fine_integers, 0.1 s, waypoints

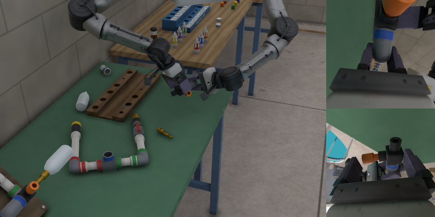R 396 -241 946, 13 42 -90, -95 -22 -24, 94. L 352 -168 928, -69 -64 -33, -22 -25 94, 34. Base. Camera 1725 -681 1730, -81 23 -53, 28 96 -3
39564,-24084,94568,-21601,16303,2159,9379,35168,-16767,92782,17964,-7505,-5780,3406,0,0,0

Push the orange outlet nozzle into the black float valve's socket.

39611,-23155,93424,-21498,16110,2089,5365,34937,-17637,93706,17370,-7767,-5432,0,26,-10,-1
